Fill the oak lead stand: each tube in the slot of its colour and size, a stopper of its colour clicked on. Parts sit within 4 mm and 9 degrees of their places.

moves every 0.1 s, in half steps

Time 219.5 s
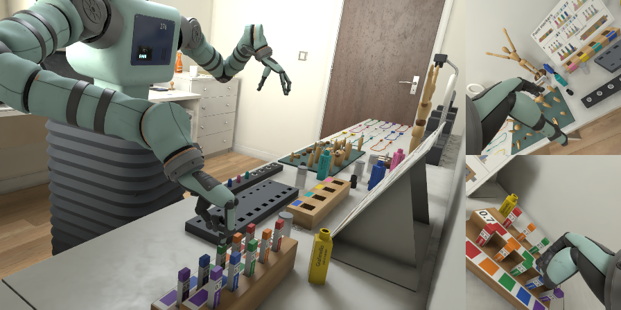C517 R503568370513599492582485444000t518537568i514542605m505537562e406510388 L541528558500600500409500541080t513510603i518411604m503410605e495521628

R469498461i500498499
R484508480
R494518492
R499524498
R497528502i500503501
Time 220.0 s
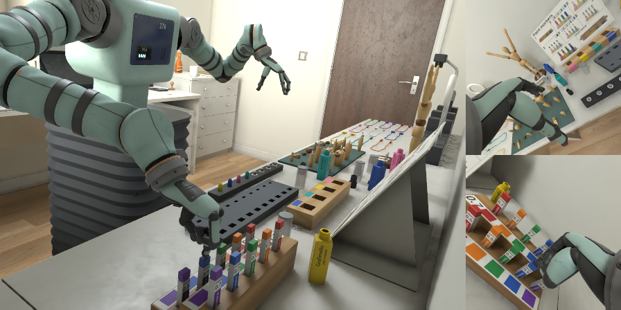C517 R500570364513599492582484444000t518537568i515538604m505537562e404509388 L541528558500600500409500541080t513510603i518411604m503410605e495521628

R492538503i499504502
R493538501
hold
Ri500501500
hold
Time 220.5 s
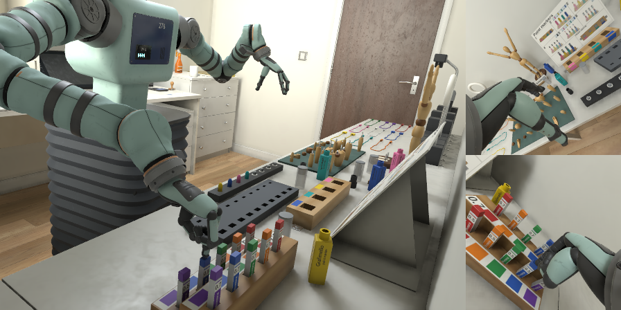C517 R499570365515598491581483445000t518537568i514540605m505537562e404510388 L540528559500600499409500541080t513510603i518411604m503410605e495521627

Ri500499500
Ri500503501
Ri500503501
Ri500502500
Ri499502501
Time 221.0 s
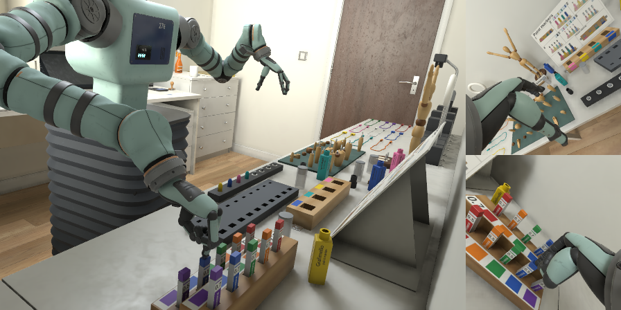C517 R499570364515598491581483445000t518537568i515540604m505537562e404510388 L540528559500600499409500541080t513510603i518411604m503410605e495521627

Ri499504501
R496538498
Ri500501500
hold
R498524497i500501500
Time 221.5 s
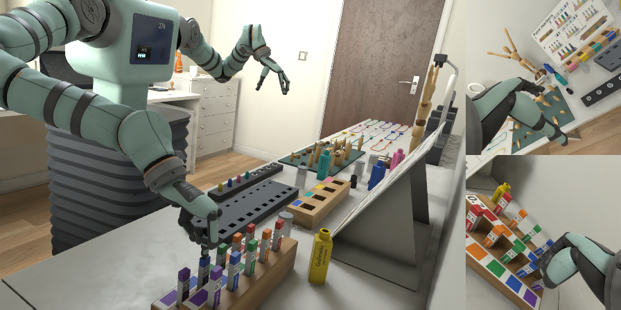C517 R499570364515598491581483445000t518537568i515539604m505537562e404510388 L540528559500600499409500541080t513510603i518411604m503410605e495521628

R499506498i500501500
R499492496
R497482492i500501500
R483480478
R464486457i500501500
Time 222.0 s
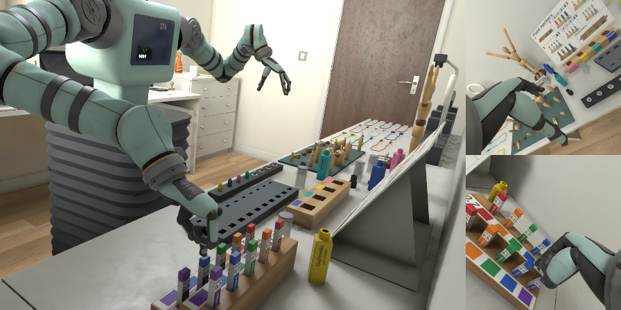C517 R498568361513599492582485444000t518537568i515538604m505537562e402506387 L541528558500600500409500541080t513510603i518411604m503410605e495521628

R464496455i500501500
R478504472i499500500
R490512487i499500500
R498520497i500501501
R498526501i500502501
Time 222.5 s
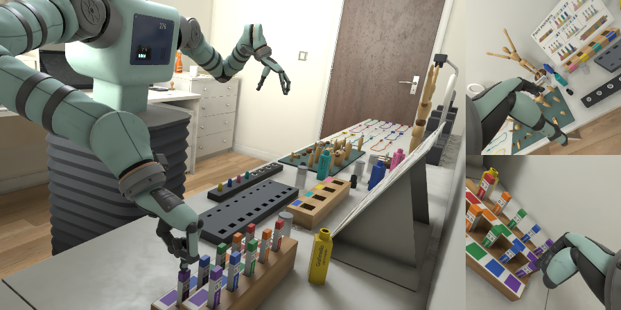C517 R493570354513599492582484444000t518537568i515537604m505537562e400504387 L541528558500600500409500541080t513510603i518411604m503410605e495521628

R495534504
R494538502i499504501
Ri499504501
hold
Ri500502501
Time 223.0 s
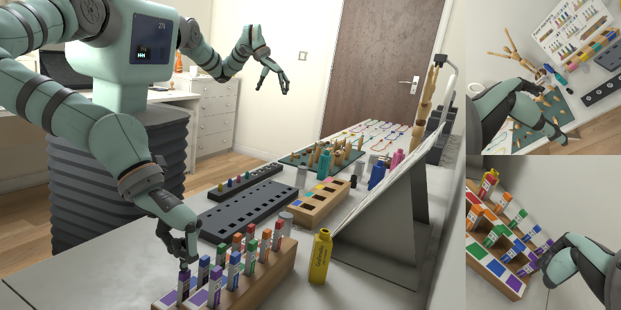C517 R493570355515598491581483444000t518537568i515538604m505537562e401506387 L540528559500600499409500541080t513510603i518411604m503410605e495521627

L504498492
R497524500
R499506498i499504501
R500492497i499505501
R502484499
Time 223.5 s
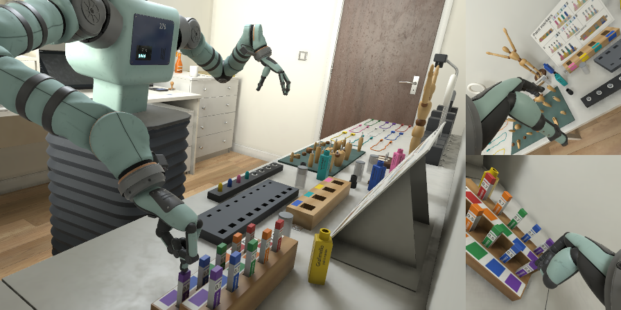C517 R493570354513599492582485444000t518537568i515539604m505537562e400504387 L541528558500600500409500541080t513510603i518411604m503410605e495521628

R491468507i499504501
R474454515i500502501
R450462527i500501500
R427478537i500499500
R429490539i500499500
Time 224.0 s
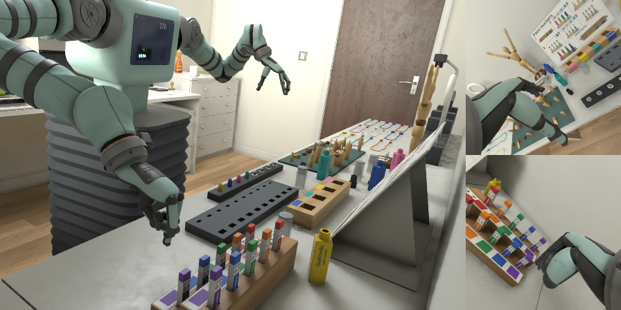C517 R483562359513599491582484444000t518537568i514541605m505537562e391493387 L541528558500600500409500541080t513510603i518411604m503410605e495521628

R444496529
R466500519
R486500508e494484502
hold
hold
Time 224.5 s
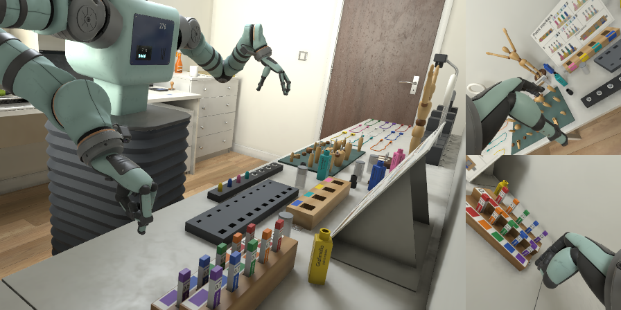C517 R475562364513599492582485444000t518537568i515540604m505537562e386486389 L541528558500600500409500541080t513510603i518411604m503410605e495521628

hold
R497496502
hold
hold
hold
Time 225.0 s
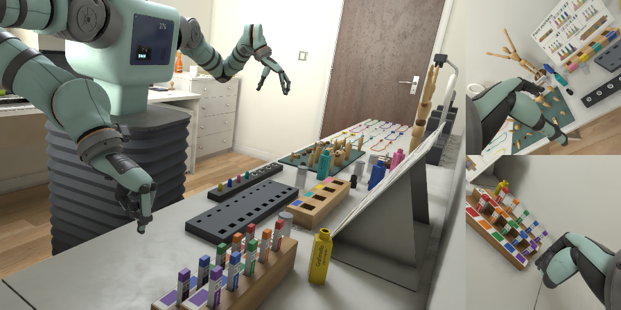C517 R475562364513599492582485444000t518537568i515540604m505537562e386486389 L541528558500600500409500541080t513510603i518411604m503410605e495521628

hold
hold
Ri500502500
Rt499500509i499511503m500500506
Rt498489528i499527504m499504521
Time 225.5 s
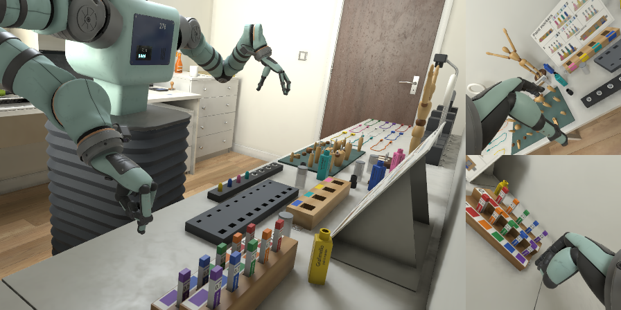C517 R475562364513599492582485444000t518537569i514541605m505536564e386486389 L541528558500600500409500541080t513510603i518411604m503410605e495521628

Rt496467536i501538502m498525538
Rt496457526i503535499m498544535
Rt497463509i504526496m499544520
Rt499479499m500531505
Rt500491498m500515500
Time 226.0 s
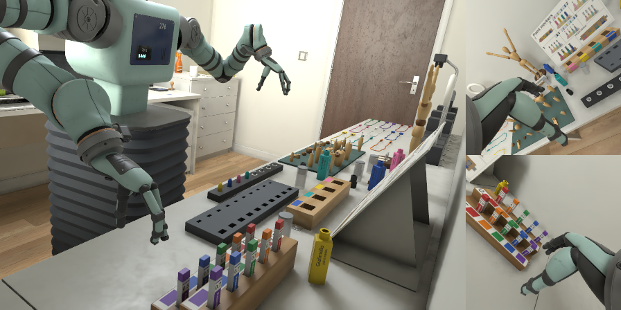C517 R475562364513599492582485444078t513493604i517586605m503583606e386486389 L541528558500600500409500541080t513510603i518411604m503410605e495521628

Rt500496499
hold
hold
hold
hold
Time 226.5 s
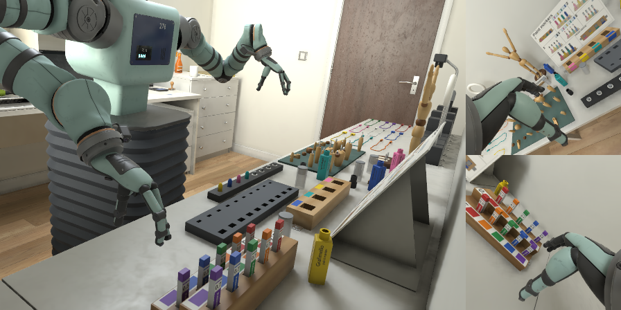C517 R475562364513599492582485444080t513490603i518589604m503589605e386486389 L541528558500600500409500541080t513510603i518411604m503410605e495521628

hold
hold
hold
hold
hold
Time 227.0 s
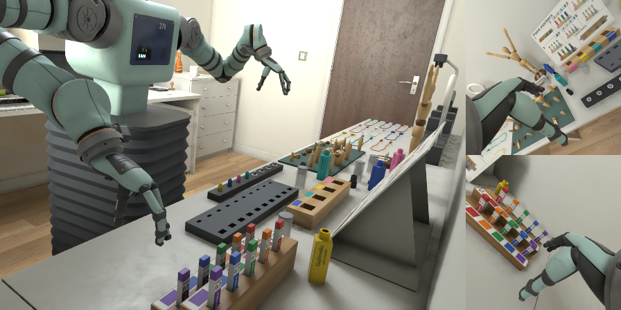C517 R475562364513599492582485444080t513490603i518589604m503589605e386486389 L541528558500600500409500541080t513510603i518411604m503410605e495521628

done
